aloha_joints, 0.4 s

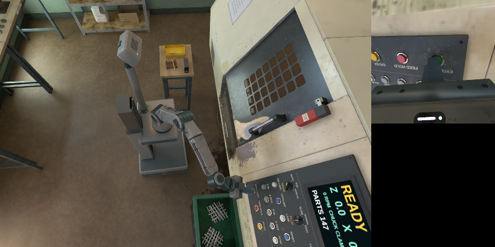R joints 53 36 -20 68 78 50 -92, 505 -610 359, 84 -32 -43, 29 95 -14, 0. Torso joints 511. Base. Camera 128 -704 1545, 7 41 -91, 99 -13 1
[0.919, 0.627, -0.358, 1.179, 1.362, 0.876, -1.612, 0.00, 0.511, 0.000, 0.000, 0.000]

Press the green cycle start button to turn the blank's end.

[0.904, 0.658, -0.352, 1.146, 1.359, 0.857, -1.594, 0.00, 0.511, 0.000, 0.000, -0.001]
